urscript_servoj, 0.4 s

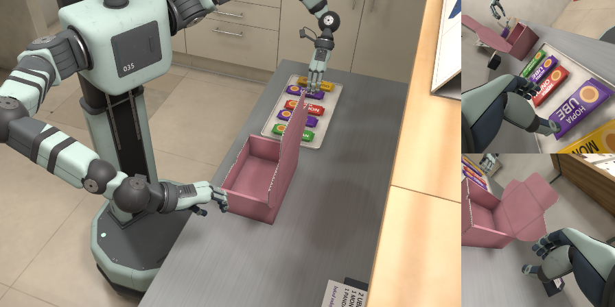R joints 104 45 58 81 4 -35 -93, 599 -132 988, 17 40 -90, 33 84 43, 30, tips 13 18 104, 18 60 105, 3 60 105, -10 61 102. L joints 138 52 -47 82 -54 -46 -90, 343 515 889, 0 0 -100, -49 87 0, 66, tips 13 0 104, 18 -78 105, 3 -79 105, -10 -79 102. Torso joints 730. Base. Camera 1126 -528 1779, -55 47 -69, 66 75 -1
servoj([1.8218, 0.7896, 1.0117, 1.4147, 0.0757, -0.6074, -1.6263]) # right
rq_move(162) # right
set_thumb([0.013, 0.018, 0.104]) # right
set_index([0.018, 0.060, 0.105]) # right
set_middle([0.003, 0.060, 0.105]) # right
set_ring([-0.010, 0.061, 0.102]) # right
servoj([2.4038, 0.9141, -0.8289, 1.4240, -0.9491, -0.7999, -1.5701]) # left
rq_move(46) # left
set_thumb([0.013, 0.000, 0.104]) # left
set_index([0.018, -0.078, 0.105]) # left
set_middle([0.003, -0.079, 0.105]) # left
set_ring([-0.010, -0.079, 0.102]) # left
set_torso([0.730])
set_base([0.000, 0.000, 0.0000])

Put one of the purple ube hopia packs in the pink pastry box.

rq_move(161) # right
set_index([0.018, 0.061, 0.105]) # right
servoj([2.3905, 0.9215, -0.8498, 1.4440, -0.9573, -0.7754, -1.6043]) # left
rq_move(59) # left
set_thumb([0.013, -0.003, 0.104]) # left
set_index([0.018, -0.076, 0.105]) # left
set_middle([0.003, -0.076, 0.105]) # left
set_ring([-0.010, -0.076, 0.102]) # left
set_base([0.000, 0.000, -0.0001])
